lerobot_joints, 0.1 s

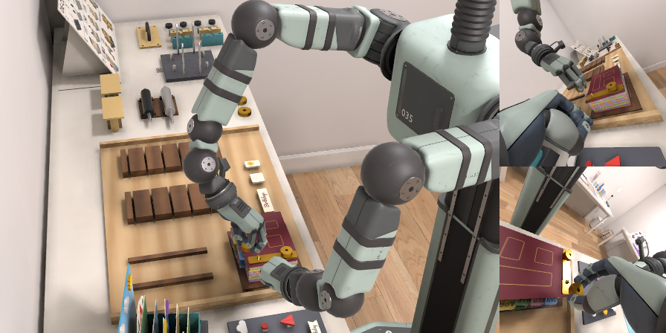R joints 111 6 7 86 -29 -45 -110, 441 -102 111, 0 0 -100, -59 81 0, 19, tips 12 23 105, 20 54 105, 5 55 106, -8 35 51. L joints 104 0 -3 92 -57 -6 -59, 427 17 98, -21 -32 -92, -30 92 -25, 0, tips 18 -37 68, 15 -39 104, 5 -36 63, -8 -34 56. Torso joints 814. Base. Camera 905 812 1087, -36 -71 -60, -89 45 1
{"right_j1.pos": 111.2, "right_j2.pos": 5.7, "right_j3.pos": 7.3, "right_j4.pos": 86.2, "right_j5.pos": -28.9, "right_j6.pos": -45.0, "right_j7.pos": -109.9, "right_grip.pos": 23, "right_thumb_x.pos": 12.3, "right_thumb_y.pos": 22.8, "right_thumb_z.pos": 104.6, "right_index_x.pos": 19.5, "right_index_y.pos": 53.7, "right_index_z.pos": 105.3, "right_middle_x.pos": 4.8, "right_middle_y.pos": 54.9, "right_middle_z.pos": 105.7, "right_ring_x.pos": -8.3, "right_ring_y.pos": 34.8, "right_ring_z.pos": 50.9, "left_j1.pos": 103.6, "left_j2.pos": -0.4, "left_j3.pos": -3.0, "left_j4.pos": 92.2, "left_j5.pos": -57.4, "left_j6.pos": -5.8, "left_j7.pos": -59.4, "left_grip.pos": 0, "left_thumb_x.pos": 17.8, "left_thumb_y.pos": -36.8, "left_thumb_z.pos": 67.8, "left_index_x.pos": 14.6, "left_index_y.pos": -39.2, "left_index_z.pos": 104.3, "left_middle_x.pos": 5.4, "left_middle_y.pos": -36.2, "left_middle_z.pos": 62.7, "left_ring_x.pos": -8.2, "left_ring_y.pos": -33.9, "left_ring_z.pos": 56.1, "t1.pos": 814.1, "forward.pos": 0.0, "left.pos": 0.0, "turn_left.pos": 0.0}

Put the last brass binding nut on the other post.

{"right_j1.pos": 111.7, "right_j2.pos": 2.2, "right_j3.pos": 6.4, "right_j4.pos": 87.2, "right_j5.pos": -30.0, "right_j6.pos": -46.6, "right_j7.pos": -113.8, "right_grip.pos": 5, "right_thumb_x.pos": 12.2, "right_thumb_y.pos": 27.6, "right_thumb_z.pos": 103.7, "right_index_x.pos": 19.7, "right_index_y.pos": 52.5, "right_index_z.pos": 105.0, "right_middle_x.pos": 4.8, "right_middle_y.pos": 50.3, "right_middle_z.pos": 103.9, "right_ring_x.pos": -8.3, "right_ring_y.pos": 34.9, "right_ring_z.pos": 50.7, "left_j1.pos": 103.6, "left_j2.pos": -0.4, "left_j3.pos": -3.0, "left_j4.pos": 92.2, "left_j5.pos": -57.4, "left_j6.pos": -5.8, "left_j7.pos": -59.4, "left_grip.pos": 0, "left_thumb_x.pos": 18.6, "left_thumb_y.pos": -37.0, "left_thumb_z.pos": 68.2, "left_index_x.pos": 14.8, "left_index_y.pos": -39.9, "left_index_z.pos": 104.3, "left_middle_x.pos": 5.4, "left_middle_y.pos": -36.1, "left_middle_z.pos": 63.2, "left_ring_x.pos": -8.0, "left_ring_y.pos": -34.1, "left_ring_z.pos": 55.6, "t1.pos": 814.2, "forward.pos": 0.0, "left.pos": 0.0, "turn_left.pos": 0.0}
